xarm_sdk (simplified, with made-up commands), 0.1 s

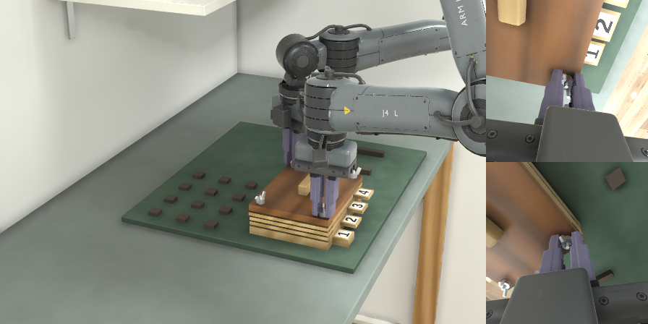R 316 -5 89, 0 1 -100, 89 -46 0, 13. L 195 163 86, 0 0 -100, -100 -4 0, 13. Base. Camera -207 1351 737, 39 -83 -41, -91 -42 -1
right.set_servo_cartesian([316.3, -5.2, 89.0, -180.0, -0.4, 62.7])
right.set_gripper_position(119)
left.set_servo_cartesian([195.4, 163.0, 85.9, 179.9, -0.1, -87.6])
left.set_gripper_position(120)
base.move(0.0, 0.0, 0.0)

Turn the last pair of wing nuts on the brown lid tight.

right.set_servo_cartesian([316.9, -6.5, 87.0, -179.9, 0.1, 44.6])
right.set_gripper_position(64)
left.set_servo_cartesian([196.0, 163.9, 86.7, 179.9, -0.1, -105.2])
left.set_gripper_position(67)
base.move(-0.1, 0.0, 0.0)
